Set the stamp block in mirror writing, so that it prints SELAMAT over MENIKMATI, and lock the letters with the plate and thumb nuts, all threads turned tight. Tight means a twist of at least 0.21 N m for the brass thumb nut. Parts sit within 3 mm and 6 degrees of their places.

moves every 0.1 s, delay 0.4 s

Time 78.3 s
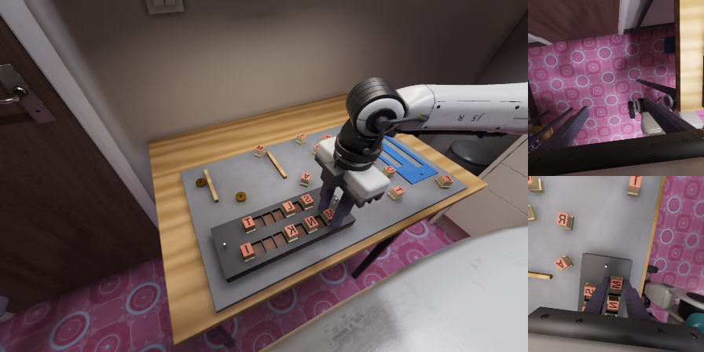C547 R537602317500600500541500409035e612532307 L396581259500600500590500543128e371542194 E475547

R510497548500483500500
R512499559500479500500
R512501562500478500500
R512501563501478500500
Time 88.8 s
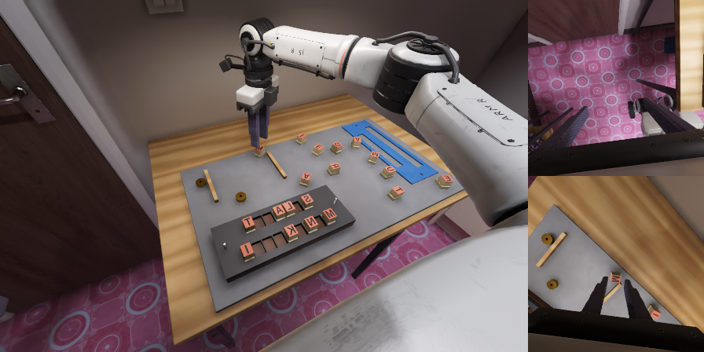C547 R497597379500600500550500586038e554530330 L396581259500600500590500543128e371542194 E475547

R500509500
R500505500
hold
hold
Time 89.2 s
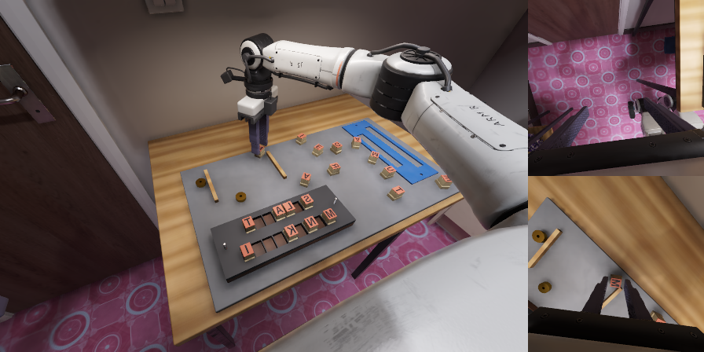C547 R497605379500600500549500587038e554534330 L396581259500600500590500543128e371542194 E475547

R500500500500500500462
hold
hold
hold
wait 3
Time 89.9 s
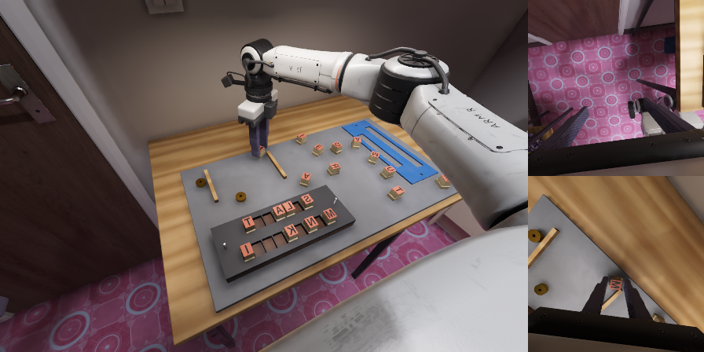C547 R497606379500600500549500587038e554534330 L396581259500600500590500543128e371542194 E475547

hold
R500485500
R500471498
R501469491499496500500
R502476480498491501500
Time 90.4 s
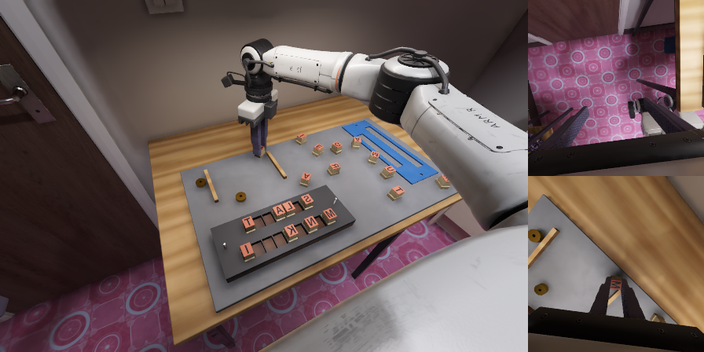C547 R497606379500600500549500587023e554534330 L396581259500600500590500543128e371542194 E475547

R503485462498484502500
R506494446497477502500
R507498439496473502500
R506500437496473503500
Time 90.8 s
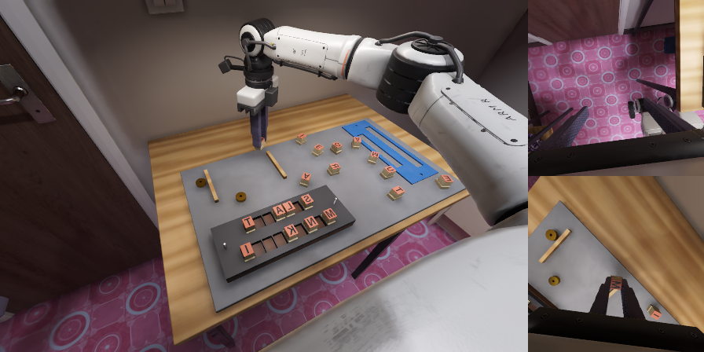C547 R498594374499600499543501590023e558529330 L396581259500600500590500543128e371542194 E475547

R506501437496473503500e527500494
R506501438496473503500
R506501441496475504500
R506502446496477504500
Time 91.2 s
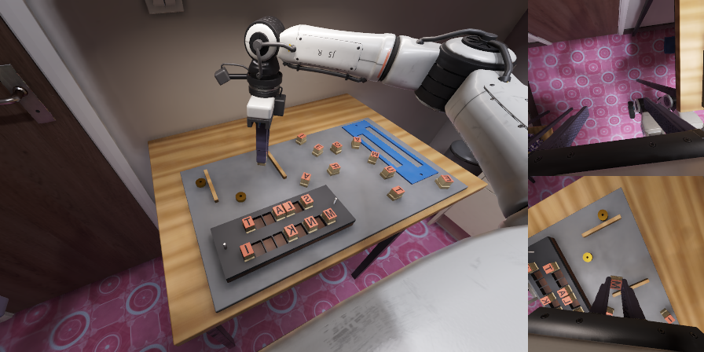C547 R500592349496600496506505600023e574529328 L396581259500600500590500543128e371542194 E475547

R504502460497483503500
R502502476498489501500
R500501489
hold
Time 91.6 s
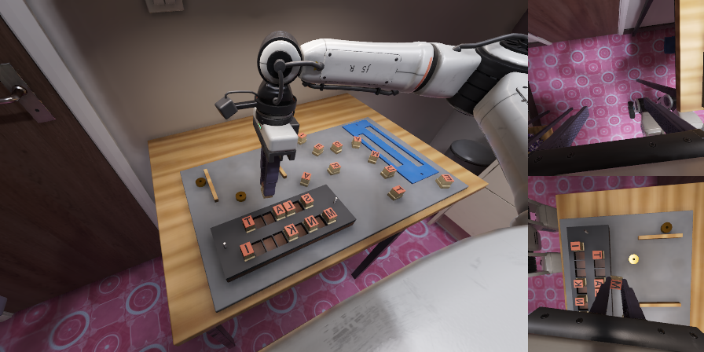C547 R503592326494599491472507596023e581529326 L396580259500600500590500543128e371542195 E475547

R500500499
hold
R500501500
R499506500
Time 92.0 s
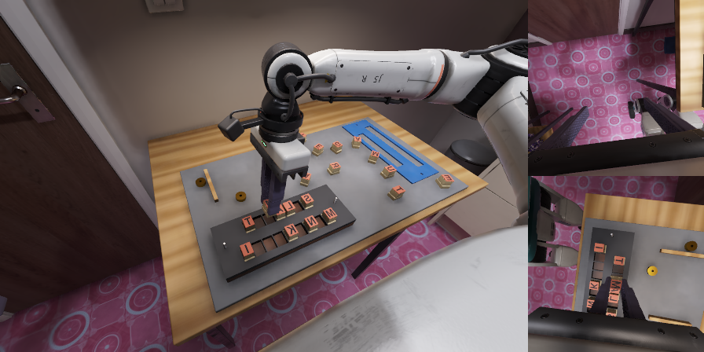C547 R504593316494599488459509591023e583530325 L396580259500600500590500543128e371542194 E475547

R499511500
R500512500
R500511500
R500508500
R500505500
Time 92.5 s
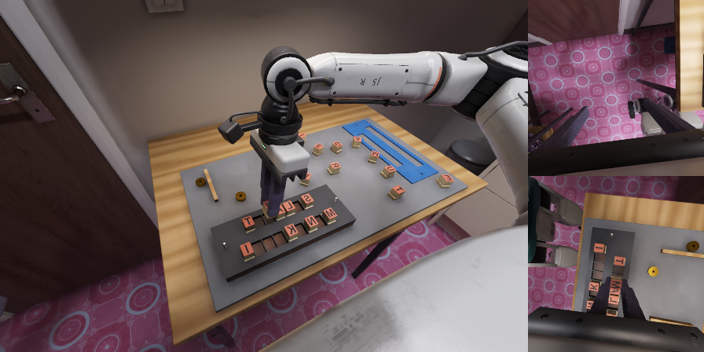C547 R503595316494599487459509591023e583531325 L396580259500600500590500543128e371542195 E475547

R501502502
R501501504
R501502503502500500500
R500503502505500498500
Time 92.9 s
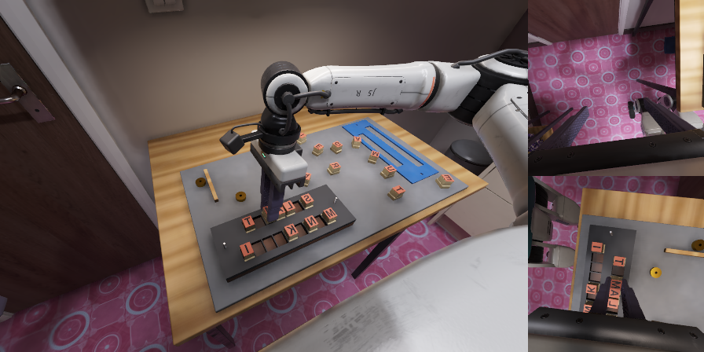C547 R503599316494599487459509591023e583533325 L396580259500600500590500543128e371542194 E475547

R500505501507500497500
R499506501507500496500
R499505500506500497500
R499503500505500498500
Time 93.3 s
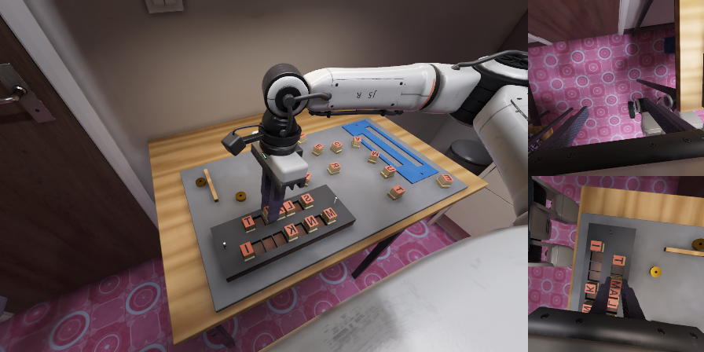C547 R504600317495599490459507591023e582533326 L396580259500600500590500543128e371542195 E475547

R499502500
hold
hold
R499501500500500500512
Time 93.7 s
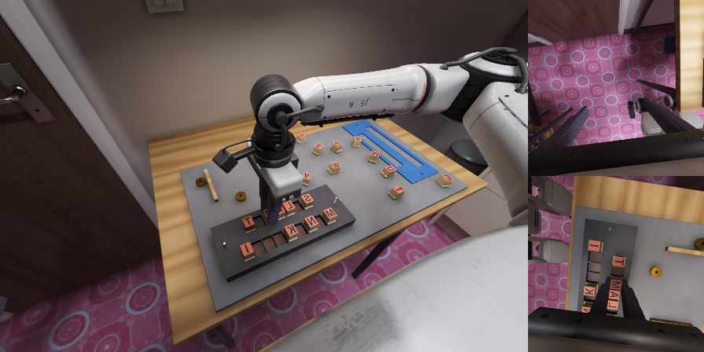C547 R503601316499600499459500591023e578532327 L396580259500600500590500543128e371542195 E475547

hold
hold
hold
hold
hold
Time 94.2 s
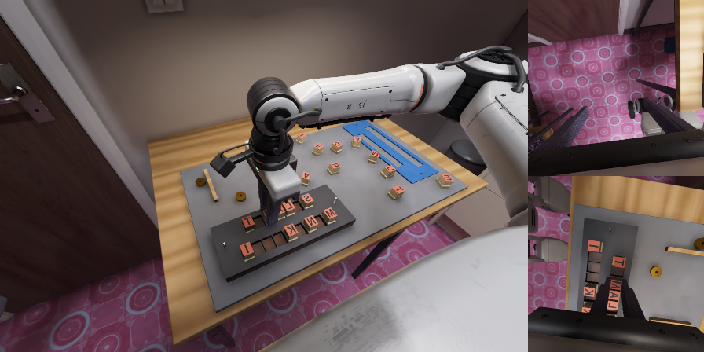C547 R503602316500600500459500591023e578532327 L396580259500600500590500543128e371542195 E475547

R501495500
R501486500e500489499
R502483504500502500503e503489499 Le500498499
R507487511500506500500
R516493524500514500500
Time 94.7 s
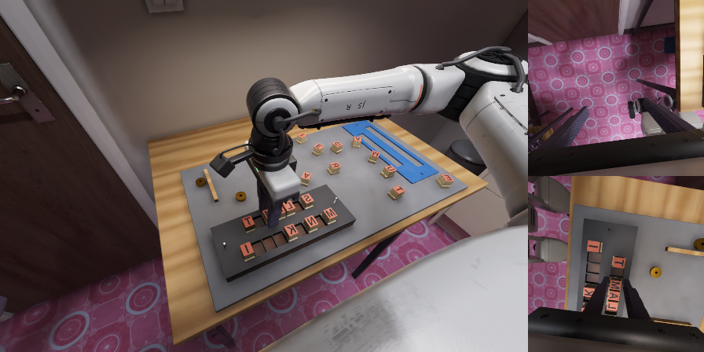C547 R503602316500600500459500591035e578532327 L396580259500600500590500543128e371542194 E475547

R524498539500522500500
R530499549500527500503
R533500552500529500500
R533500552500529500500
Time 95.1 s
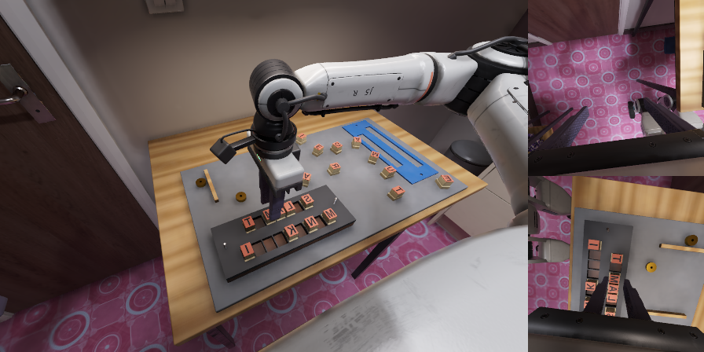C547 R506596320500600500465500594035e582530326 L396581259500600500590500543128e371542194 E475547

R532500552500529500500
R532501552501529499500e507497496
R532501552501529499500
R531501551501528500500
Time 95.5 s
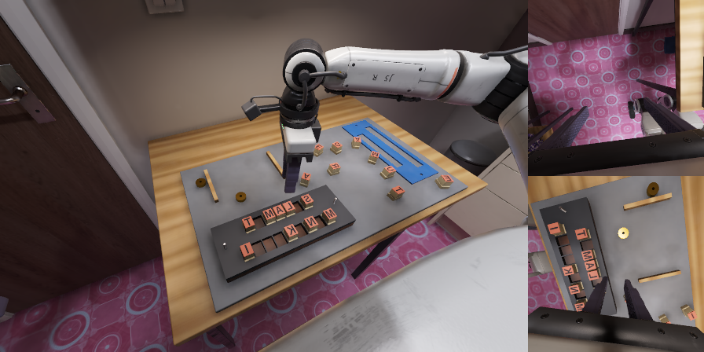C547 R519596342499600499506501600038e593531321 L396581259500600500590500543128e371542194 E475547

R530502548501527500500
R524502539501522499500
R515502526501514499500
R507502514501507499500
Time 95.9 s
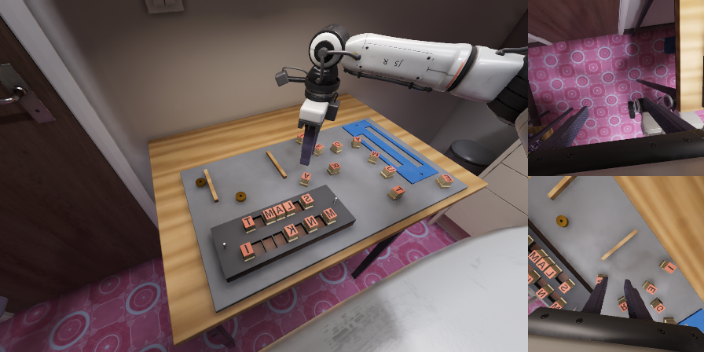C547 R534596365499600499549501587038e594530320 L396581259500600500590500543128e371542194 E475547

R503501506
hold
R499500500501500500500
hold
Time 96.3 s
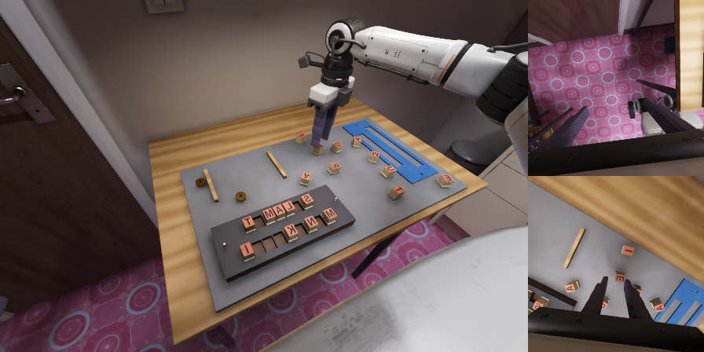C547 R543597379499600499572501569038e591531322 L396581259500600500590500543128e371542194 E475547

hold
R500507500
R500514500500501500500
R500517500
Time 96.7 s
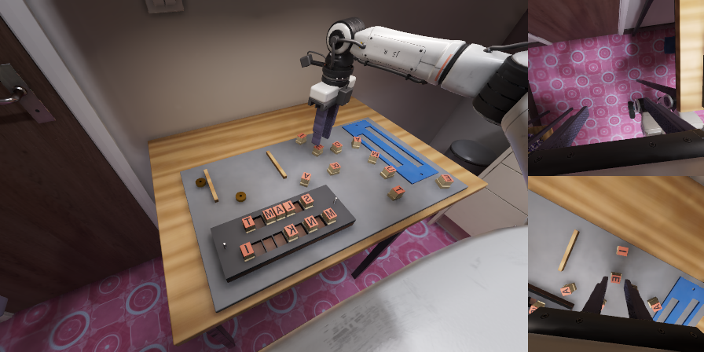C547 R543597380500600500573500568038e591531322 L396581259500600500590500543128e371542194 E475547

R500516500
R499513500
R500508500
R500504500
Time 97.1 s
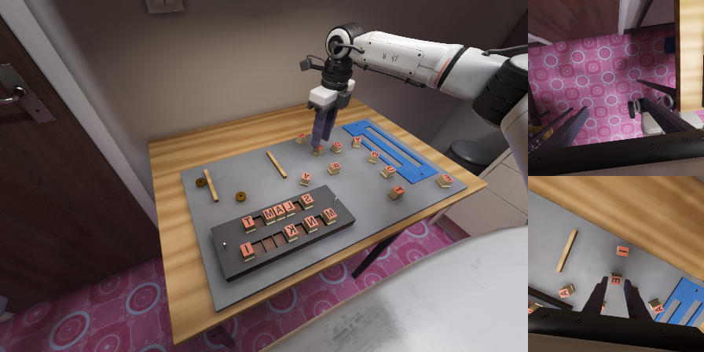C547 R543600380500600500573500568038e591532322 L396581259500600500590500543128e371542194 E475547

hold
hold
R500500500500500500462
hold
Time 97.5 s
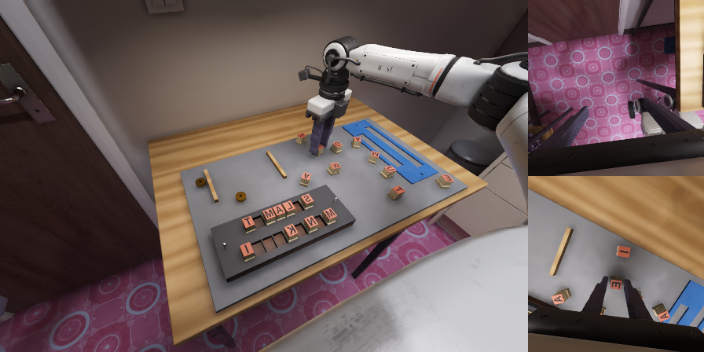C547 R543605380500600500574500568038e591534322 L396581259500600500590500543128e371542194 E475547

hold
hold
hold
hold
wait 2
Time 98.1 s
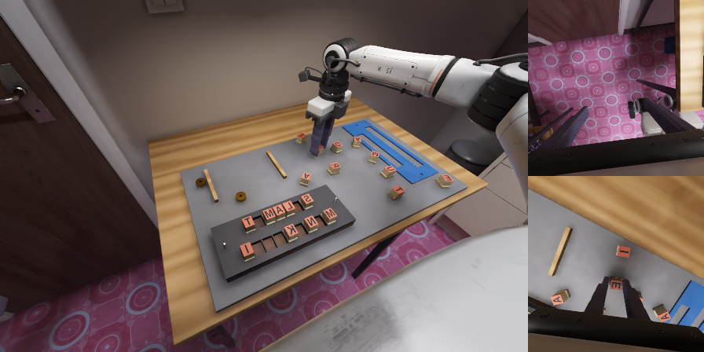C547 R543606380500600500574500568023e591534322 L396581259500600500590500543128e371542194 E475547

R500485500
R499472499500501500500
R497470493499507500500
R495475485499514500500
R489485472498527501500
R484494460496539501500e511495494
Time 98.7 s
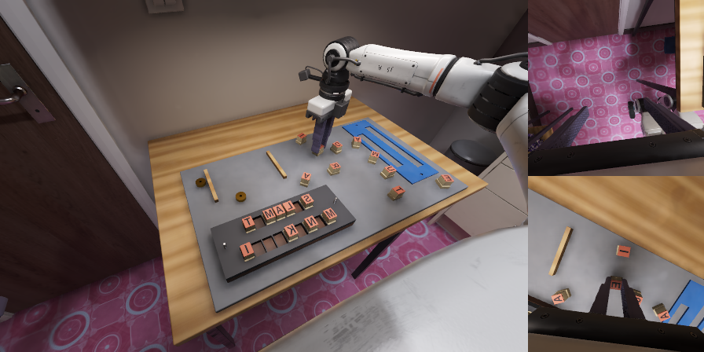C547 R543601380500600500574500568023e591532322 L396581259500600500590500543128e371542194 E475547

R482499455496543500500
R481500454496544500500
R482500454495545500500
R482500454494545499500
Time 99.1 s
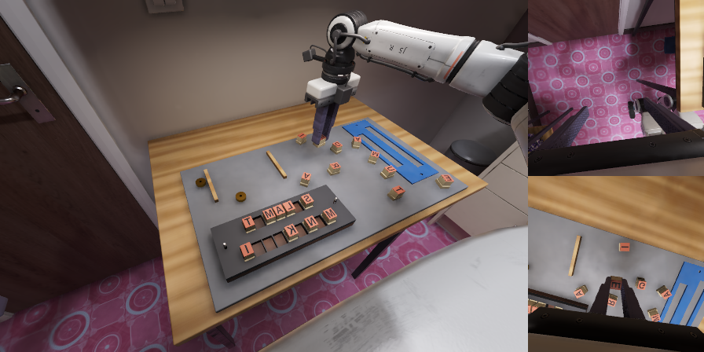C547 R539593371499600499591502541023e595529320 L396581259500600500590500543128e371542194 E475547

R481501454494544499500
R481501455494544498500
R483501457494542498500e499495500
R484501461495538498500
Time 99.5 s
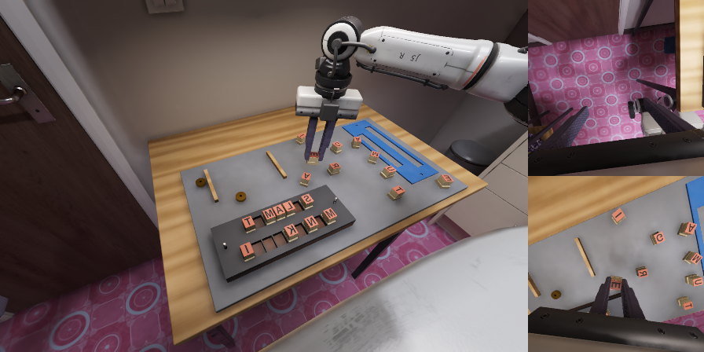C547 R531592350497600495597502474023e599529317 L396581259500600500590500543128e371542194 E475547

R488501471496528498500
R493502482497517499500
R497501492498509500500
R499500498
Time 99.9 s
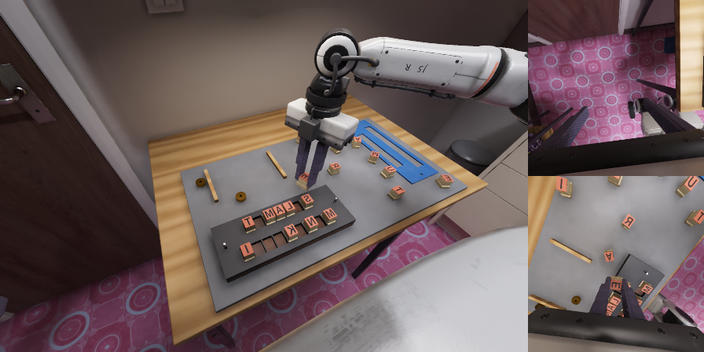C547 R523593331494599490562496421023e599528317 L396581259500600500590500543128e371542194 E475547

hold
hold
R500506500
R500511500
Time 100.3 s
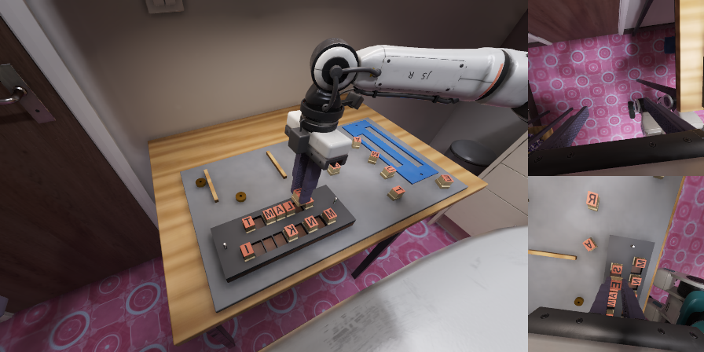C547 R521593324493599488541492409023e599528317 L396581259500600500590500543128e371542194 E475547

R500512500
R499511500
R499508500
R500505501
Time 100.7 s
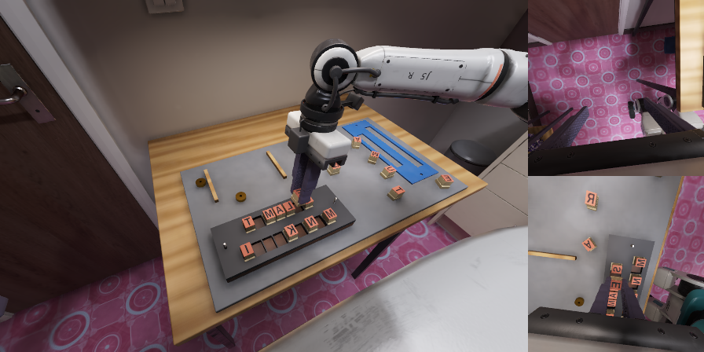C547 R521595324493599488542492409023e599529318 L396581259500600500590500543128e371542194 E475547

R501502502
R502501503
R501502503502500499500
R500503503505500498500
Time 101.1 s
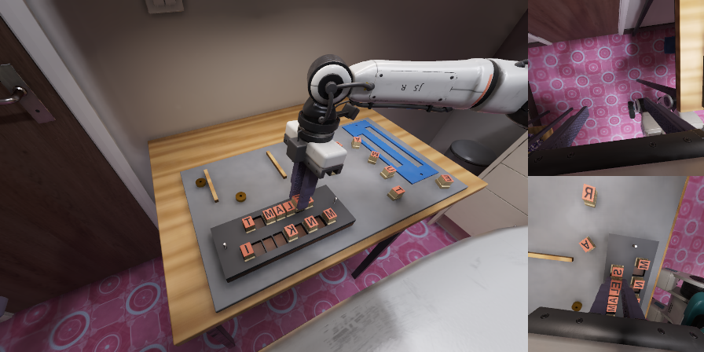C547 R520599324493599488542492409023e599531318 L396581259500600500590500543128e371542194 E475547

R500505502507500497500
R499506501507500496500
R499505500506500497500
R499503500505500498500
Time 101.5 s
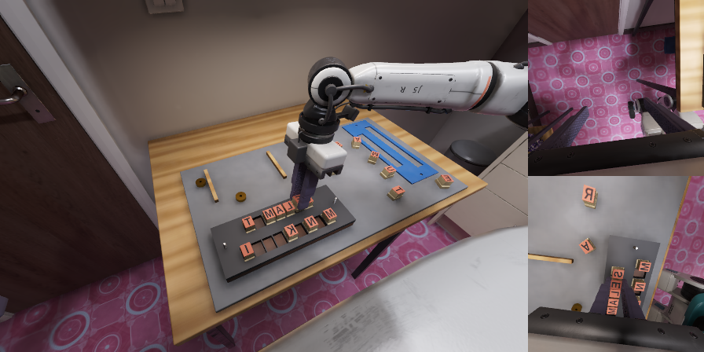C547 R521600325494599489542493409023e598531318 L396581259500600500590500543128e371542194 E475547

R499502500
hold
hold
R499501500500500500512
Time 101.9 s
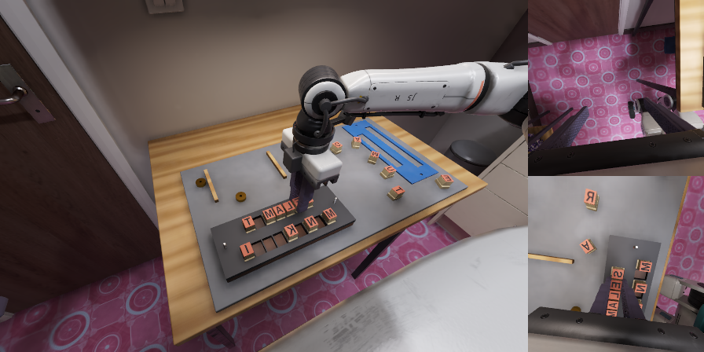C547 R521602324499600498542498409023e596530319 L396581259500600500590500543128e371542194 E475547

hold
hold
hold
R500495500
R500486500
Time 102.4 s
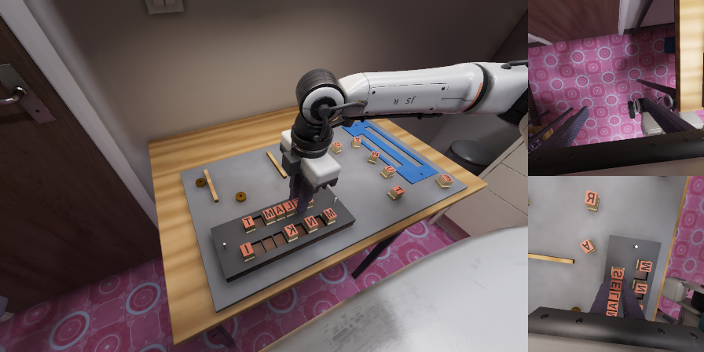C547 R521602324500600500541500409023e595530320 L396581259500600500590500543128e371542194 E475547

R503483503500501500500
R509487509500503500503
R518493521500506500500
R529497535500509500500
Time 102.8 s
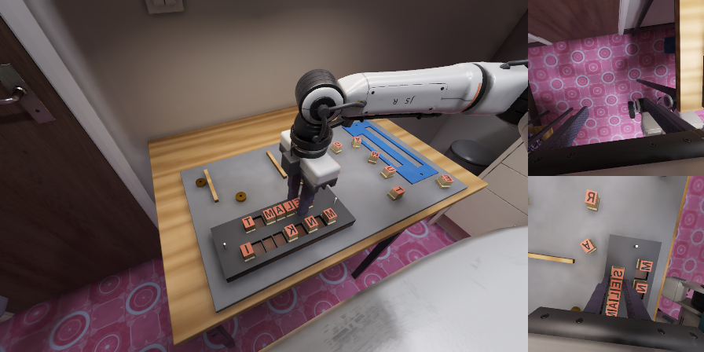C547 R520600324500600500541500409035e595529320 L396581259500600500590500543128e371542194 E475547

R537500543500512500500
R539501545500512500500e517500487
R538500545500512500500
R537499545501513500500
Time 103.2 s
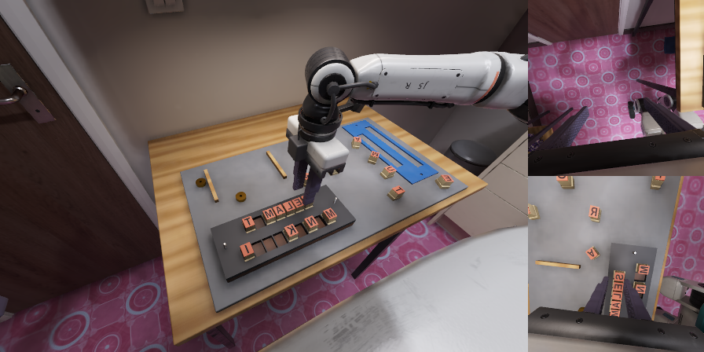C547 R526595331500600500535500406038e602529316 L396581259500600500590500543128e371542194 E475547

R538500545501513499500
R539500545501512499500
R538501545501512499500
R538501546501513499500
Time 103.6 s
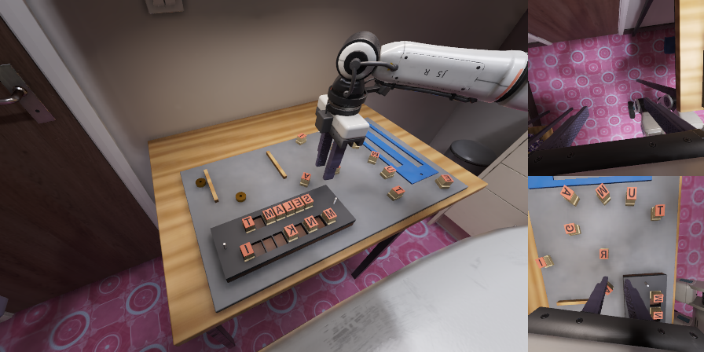C547 R543595351499600499517499401038e608530311 L396581259500600500590500543128e371542194 E475547

R536501545501512500500
R534502542501511500500
R528502534501509499500e483496512
R518502523501506499500
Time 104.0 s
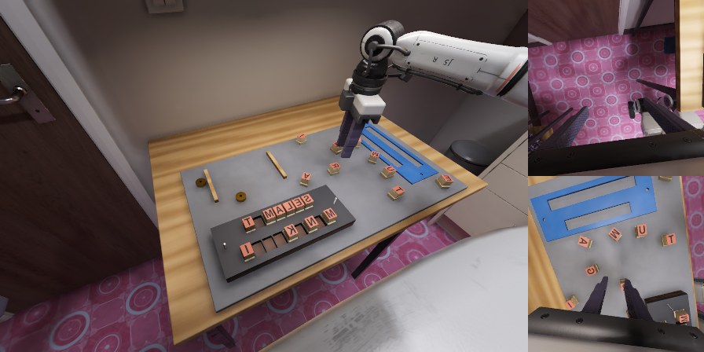C547 R558596369500600499500499400038e607530312 L396581259500600500590500543128e371542194 E475547

R509501514501503499500
hold
hold
hold
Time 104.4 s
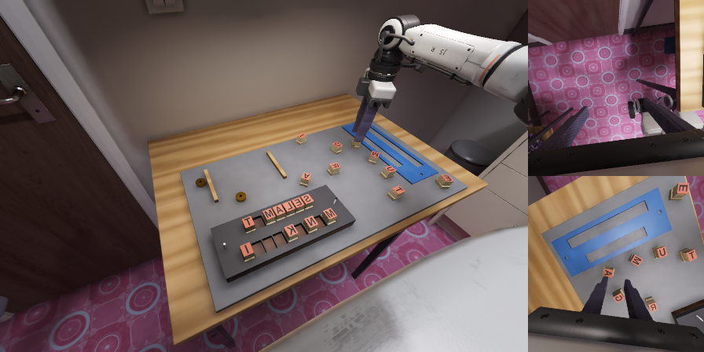C547 R574597386499600499483499402038e601530316 L396581259500600500590500543128e371542194 E475547

hold
R500507500501502500500
R500514501500503500500
R501517500
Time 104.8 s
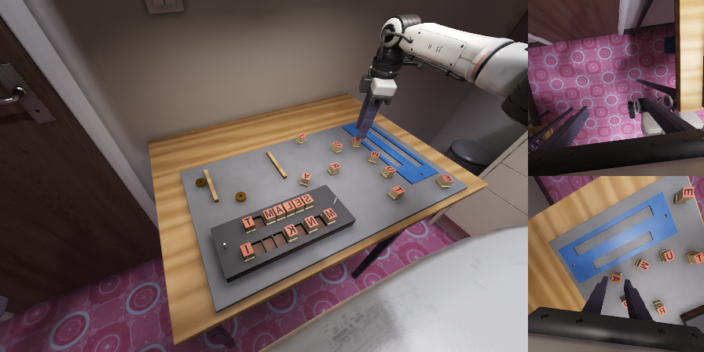C547 R576597390500600500480500402038e598530318 L396581259500600500590500543128e371542194 E475547

R500516500
R500512500
R500509500
hold
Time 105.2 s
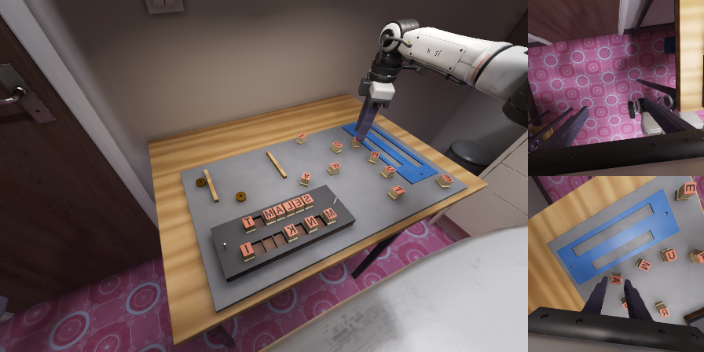C547 R576600390500600500478500403038e598531318 L396581259500600500590500543128e371542194 E475547

R500501500
R500500500501500500462
hold
hold
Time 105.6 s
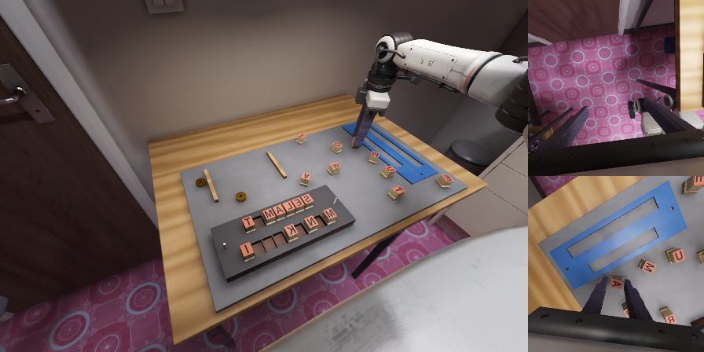C547 R576606390500600500478500403038e598533318 L396581259500600500590500543128e371542194 E475547

hold
hold
hold
hold
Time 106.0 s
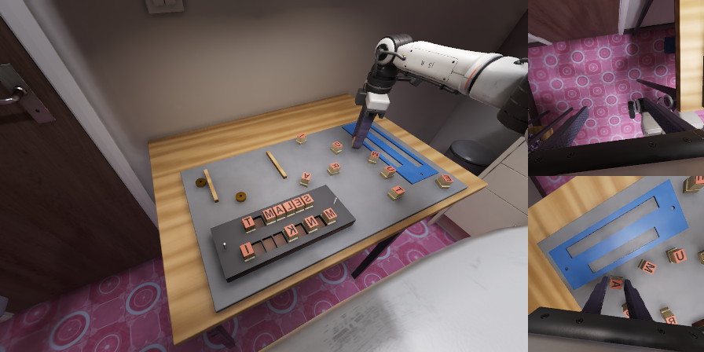C547 R576606390500600501478501403023e599533318 L396581259500600500590500543128e371542194 E475547

hold
R500486500
R499472499499499500500
R495469494499493500500
R488475489499484500500
R477485478499468501500
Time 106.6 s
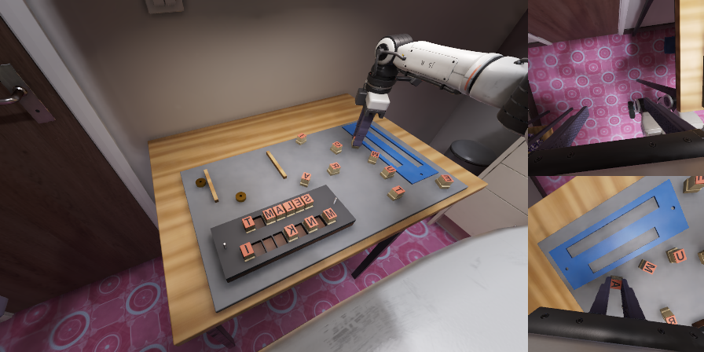C547 R576605390500600500478500403023e599533318 L396581259500600500590500543128e371542194 E475547

R467494468499455501500
R464499465499450502500
R463500464498449502500
R463501464498448502500
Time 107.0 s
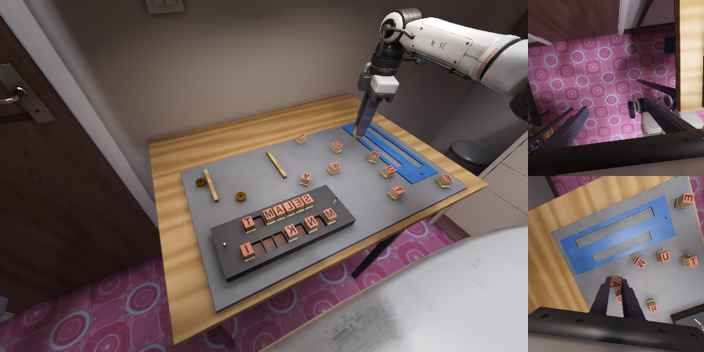C547 R570593384500600500505500400023e601529316 L396581259500600500590500543128e371542194 E475547

R463501464498448503500e501498499
R463500464498449504500e498496501
R463500464499449504500
R463500464499449504500
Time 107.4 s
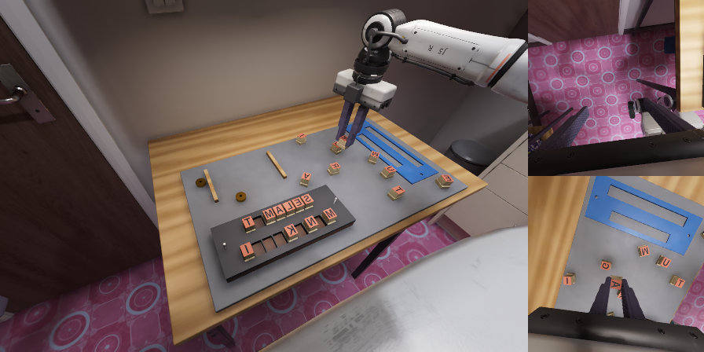C547 R556592370499600498567499426023e604530314 L396581259500600500590500543128e371542194 E475547

R463500464499449504500
R463500465500449505500
R463500465500449505500
R463500465500449505500e482498511
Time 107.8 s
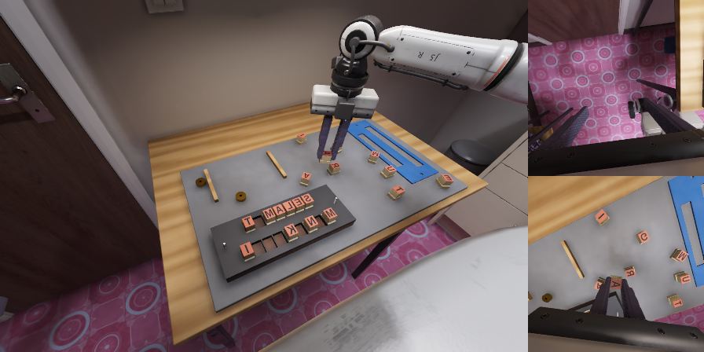C547 R538592352497600495600503507023e603529315 L396580259500600500590500543128e371542194 E475547

R463500465500449505500e478496512
R464500464500449506500
R464500465500450507500
R465501467501452506500
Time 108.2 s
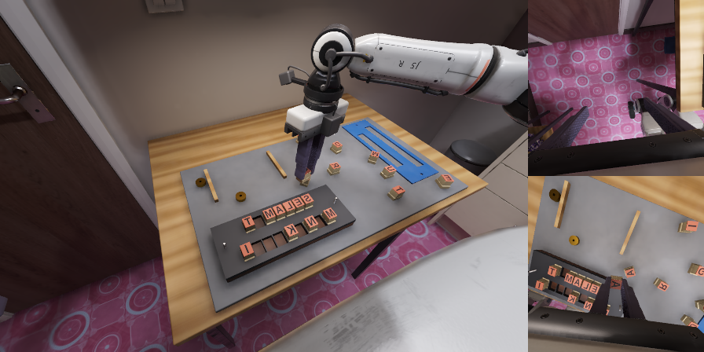C547 R521593336496600492564509576023e596529320 L396581259500600500590500543128e371542194 E475547

R468502469501456506500
R477501478500468505500
R487501487500481503500
R494501494500491502500
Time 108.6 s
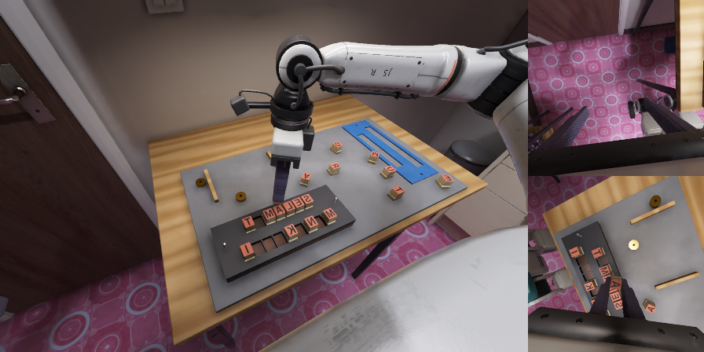C547 R507593323494599490501511599023e587529324 L396581259500600500590500543128e371542194 E475547

hold
hold
hold
R500506500
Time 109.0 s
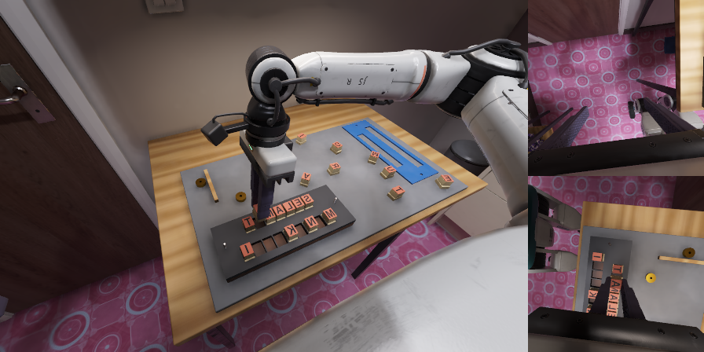C547 R498593314494599488459508591023e578531327 L396581259500600500590500543128e371542194 E475547

R500511500
R500512500
R500510500
R500508500
